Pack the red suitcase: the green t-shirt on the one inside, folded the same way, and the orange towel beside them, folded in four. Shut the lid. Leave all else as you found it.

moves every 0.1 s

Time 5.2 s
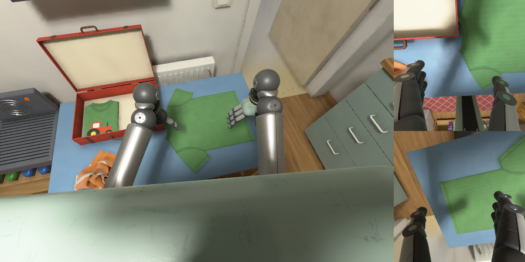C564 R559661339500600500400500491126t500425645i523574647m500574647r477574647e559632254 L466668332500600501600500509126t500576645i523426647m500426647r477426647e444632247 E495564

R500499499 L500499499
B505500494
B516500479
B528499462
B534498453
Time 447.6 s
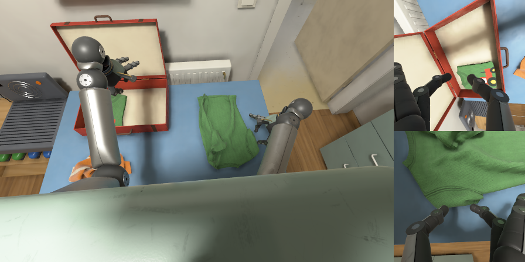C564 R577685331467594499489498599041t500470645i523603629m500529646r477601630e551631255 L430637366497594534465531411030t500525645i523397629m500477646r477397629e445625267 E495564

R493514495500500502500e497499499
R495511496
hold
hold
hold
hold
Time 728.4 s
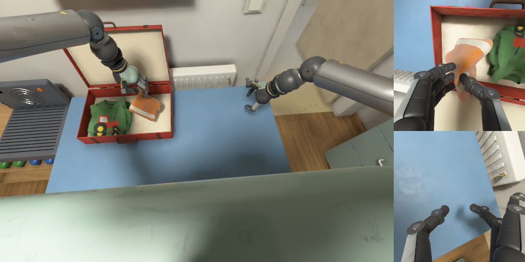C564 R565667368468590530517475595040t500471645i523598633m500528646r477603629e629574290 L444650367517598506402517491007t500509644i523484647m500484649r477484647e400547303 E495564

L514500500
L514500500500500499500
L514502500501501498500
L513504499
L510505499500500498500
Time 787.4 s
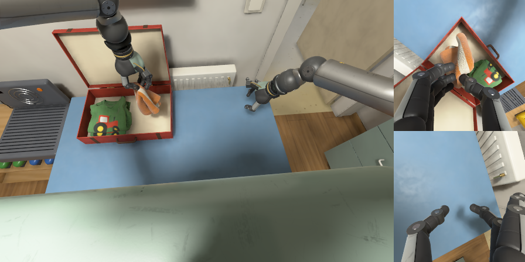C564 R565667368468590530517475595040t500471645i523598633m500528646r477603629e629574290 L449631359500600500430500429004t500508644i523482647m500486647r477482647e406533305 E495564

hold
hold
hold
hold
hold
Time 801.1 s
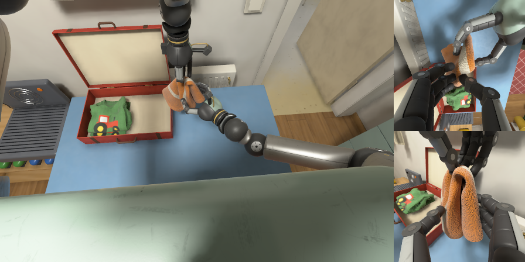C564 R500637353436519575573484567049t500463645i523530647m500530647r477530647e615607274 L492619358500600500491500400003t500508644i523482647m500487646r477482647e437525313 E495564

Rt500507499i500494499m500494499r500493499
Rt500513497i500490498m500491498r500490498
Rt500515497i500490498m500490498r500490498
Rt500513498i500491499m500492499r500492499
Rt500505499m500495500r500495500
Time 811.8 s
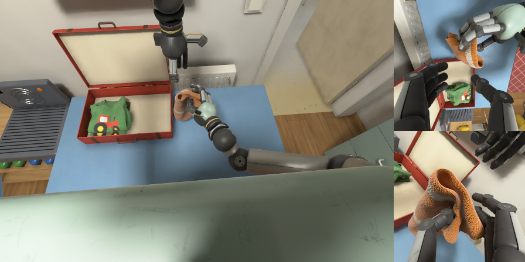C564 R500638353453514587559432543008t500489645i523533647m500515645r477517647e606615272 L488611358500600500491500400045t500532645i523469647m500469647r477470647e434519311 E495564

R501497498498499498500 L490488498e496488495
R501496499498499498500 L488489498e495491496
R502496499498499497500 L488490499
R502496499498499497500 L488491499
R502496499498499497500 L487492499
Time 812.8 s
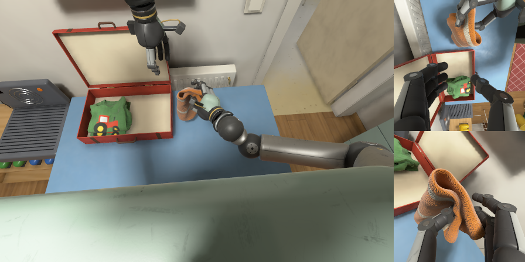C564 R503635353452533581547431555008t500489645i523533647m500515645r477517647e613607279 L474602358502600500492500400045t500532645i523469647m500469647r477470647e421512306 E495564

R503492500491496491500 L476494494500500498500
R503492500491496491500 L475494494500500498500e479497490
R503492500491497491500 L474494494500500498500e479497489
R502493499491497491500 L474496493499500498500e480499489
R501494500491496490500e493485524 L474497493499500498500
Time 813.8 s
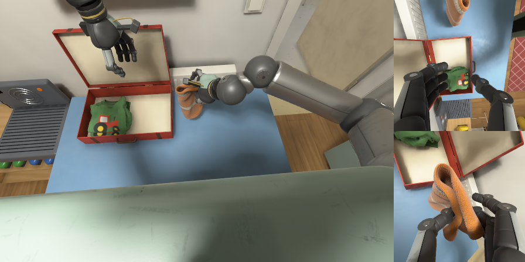C564 R505629354463572559516442580008t500489645i523533647m500515645r477517647e606591301 L447599352508600500491500400045t500532645i523469647m500469647r477470647e399511293 E495564

R499497500491497490500e473479530 L480501495500500500500
R499496500491497490500e477471530 L481502495
R499496501492497491500e480469526 L481502494
R500496501492498492500e483470522 L482502494
R500496500492498492500e485468520 L484503494
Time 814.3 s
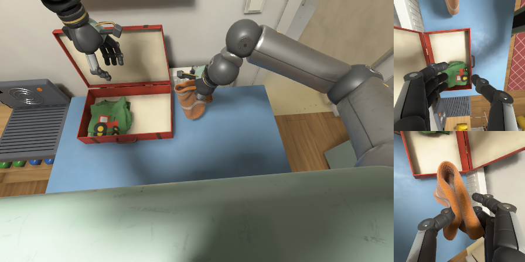C564 R505628355473585546503454588008t500489645i523533647m500515645r477517647e596578314 L437600350508600500491500400045t500532645i523469647m500469647r477470647e392512288 E495564

R500496500493498493500e486467517 L485503495
R500497501494498493500e487467515 L485503495
R499497501494498494500e486471512 L486503495
R499497501494498494500e486474510 L487504495
R500497501494498494500e487478508 L487504496
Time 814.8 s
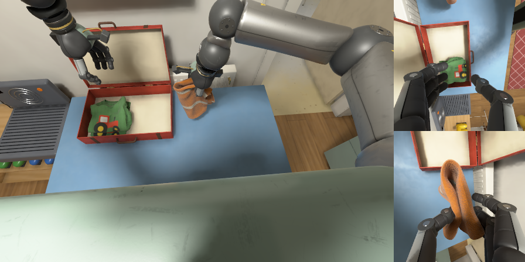C564 R505627356483592534495464593008t500489645i523533647m500515645r477517647e588561322 L428603348508600499491500400045t500532645i523469647m500469647r477470647e387514284 E495564

R501497501495498495500e488483506 L489503496
L494501497
R501499499499499499500
hold
hold
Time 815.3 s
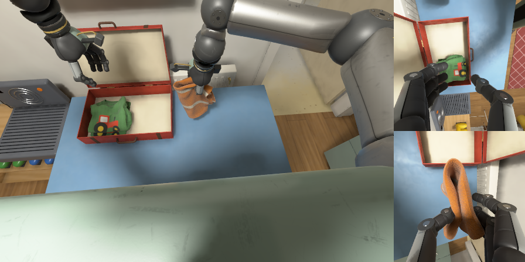C564 R505627356487595530491469595008t500489645i523533647m500515645r477517647e585556324 L425604347508600499491500400045t500532645i523469647m500469647r477470647e386515283 E495564

hold
hold
R501499499 L502499499
hold
hold
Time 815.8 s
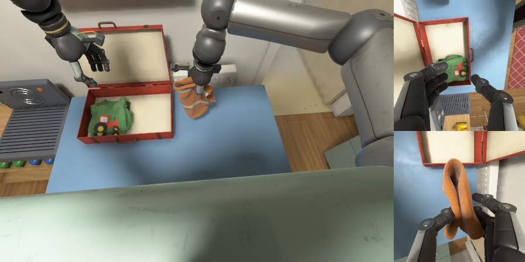C564 R505627356487595530491469595008t500489645i523533647m500515645r477517647e585556323 L425604347508600499491500400045t500532645i523469647m500469647r477470647e386515283 E495564

hold
hold
L501499498
hold
hold
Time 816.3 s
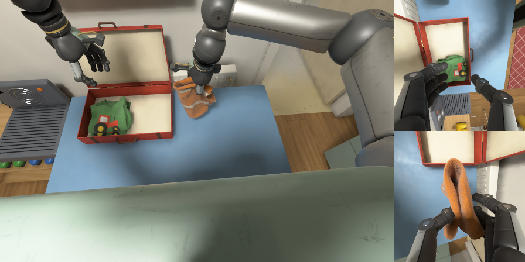C564 R505627356487595530491469595008t500489645i523533647m500515645r477517647e585556323 L425604347508600499491500400045t500532645i523469647m500469647r477470647e386515283 E495564

hold
hold
hold
hold
hold
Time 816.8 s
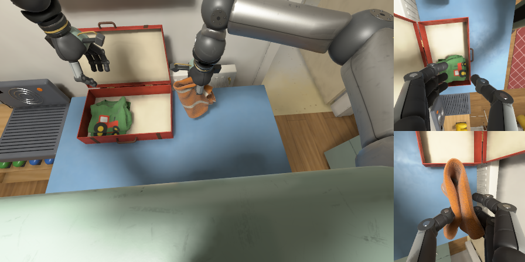C564 R505627356487595530491469595008t500489645i523533647m500515645r477517647e585556323 L425604347508600499491500400045t500532645i523469647m500469647r477470647e386515283 E495564

hold
hold
hold
R494498499501500501500e496492502 L495498499502500500500
R486497500503500501500e489485504 L488497499503499500500
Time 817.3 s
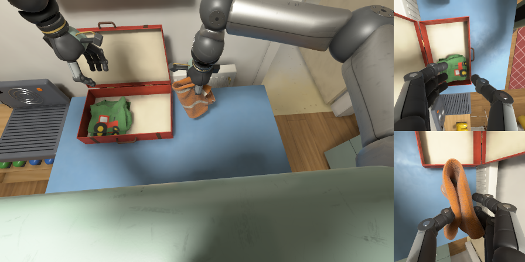C564 R503626356486594531492468594008t500489645i523533647m500515645r477517647e584555324 L423604347508600501492502400045t500532645i523469647m500469647r477470647e385515282 E495564

R482496500504500501500e486482505 L483497499504499500500
R480496500504500501500e485483505 L482498499505499500500
R480496501505500501500e482486504 L481498498505499500500
R479495502505500502500e481484504 L482496500506499500500
R479498501505500502500e480491504 L481498499506499500500
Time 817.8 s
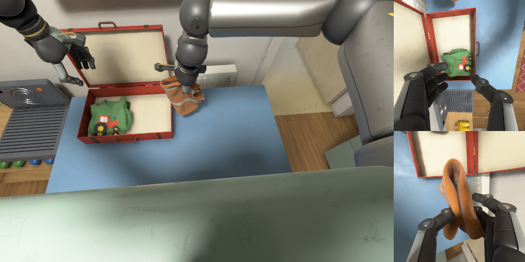C564 R492625358484591539492460591008t500489645i523533647m500515645r477517647e576546326 L414603347508599511494511401045t500532645i523469647m500469647r477470647e378517274 E495564

R477497502505500502500 L481497499506499500500
R477498503506499502500 L481497499506498500500
R476498503506499502500 L481497500506498500500
R476498503506500502500 L482497500507499501500
R475499503506500502500 L482497499507499501500
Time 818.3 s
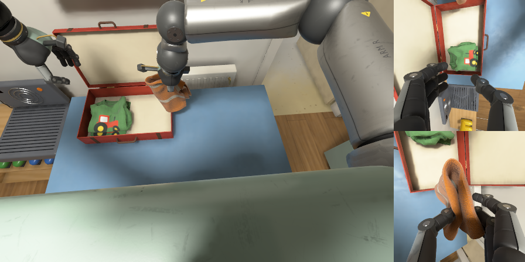C564 R479624360481586548493450587008t500490644i523533647m500515645r477517647e565546327 L403602348508597523496523403045t500532645i523469647m500469647r477470647e371521264 E495564

R474499504507499503500 L482496499508498500500
R473500505507498503500 L482496500509498500500
R473501506506497504500e485513498 L482496500510498500500
R472502508506497504500m500492497e486524497 L482496500510498501500
R472502509507497504500e487530496 L483496501510498501500
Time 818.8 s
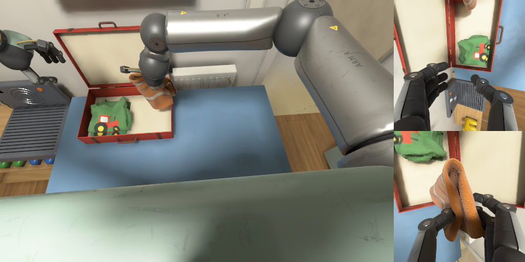C564 R463625365474579556493440580008t500490644i523533647m500516646r477517647e555552326 L392600349506592539499539408045t500532645i523469647m500469647r477470647e365528252 E495564

R474503509507497504500e489529495 L484496501510498500500
R476504508507497504500e489520495 L486496501510498500500
R479504507507497504500 L489497500510498501500
R483505506506497504500m500492497 L493498500509498501500
R487505506506497503500 L497498499508498500500
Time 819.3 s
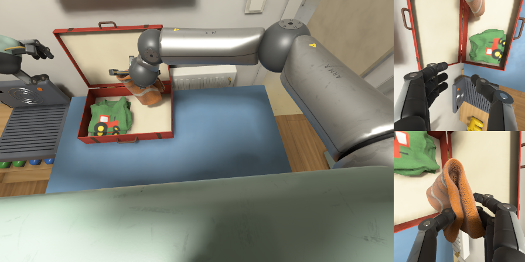C564 R450628370466570563493431572008t500491644i523533647m500517646r477517647e551561325 L386599350504584555502555416045t500532645i523469647m500469647r477470647e362536241 E495564

R491506506505498502500 L500499499505499500500
R493506504503499502500
R494508503
R494510503501499501500
R495510503502499501500
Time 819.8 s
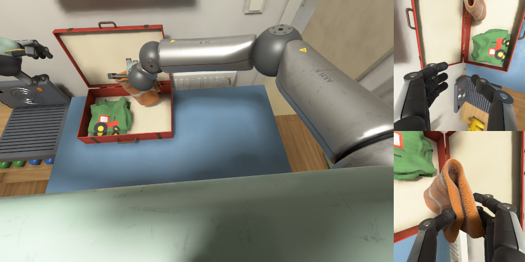C564 R446633372464566566494428569008t500491644i523533647m500517646r477517647e548564323 L386599350504582557503557418045t500532645i523469647m500469647r477470647e361538238 E495564

R496511502
R497511502502500501500e492502498
R498511502502499501500
R499511501
R500511501501500500500
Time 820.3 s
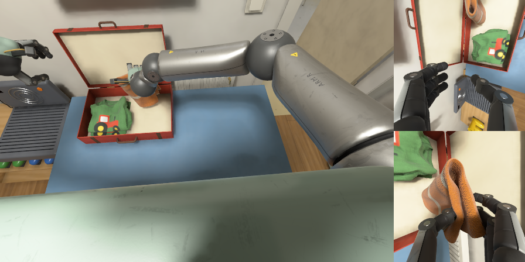C564 R444639374463564567494426567008t500491644i523533647m500517646r477517647e545565323 L386599350504582557503557418045t500532645i523469647m500469647r477470647e361538238 E495564

R500510500502500500500
R501509500m500492497
R501505499
R501501499
hold
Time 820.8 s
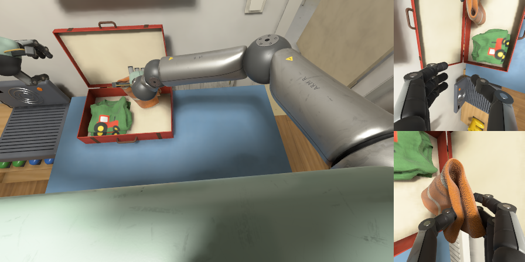C564 R444643374463563568494425566008t500492644i523533647m500518646r477517647e544567322 L386599350504582557503557418045t500532645i523469647m500469647r477470647e361538238 E495564

hold
hold
hold
hold
hold
hold
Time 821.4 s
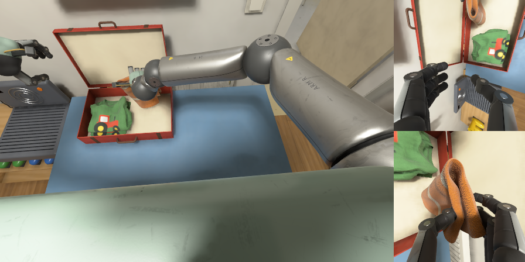C564 R444643374463563568494425566008t500492644i523533647m500518646r477517647e544567322 L386599350504582557503557418045t500532645i523469647m500469647r477470647e361538238 E495564

hold
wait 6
R501497502
R500495506
R500494510
R500494512
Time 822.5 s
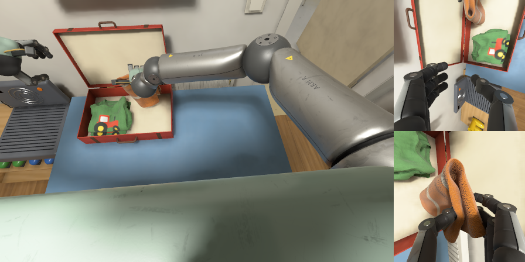C564 R443642376463563568494425566008t500492644i523533647m500518646r477517647e544567322 L386599350504582557503557418045t500532645i523469647m500469647r477470647e361538238 E495564

R500494513e493496499
R500496514e493496499
R500498514e493498498
R500499513e494499498
R500500510
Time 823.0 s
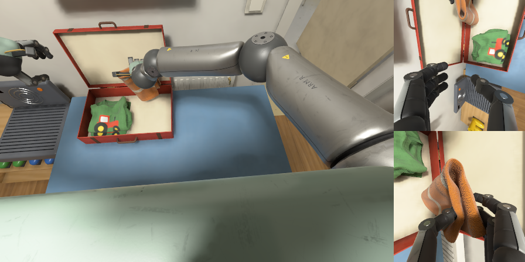C564 R443641384463563568494425566008t500492644i523533647m500518646r477517647e541566321 L386599350504582557503557418045t500532645i523469647m500469647r477470647e361539238 E495564

R501501508
hold
R502499501
hold
hold
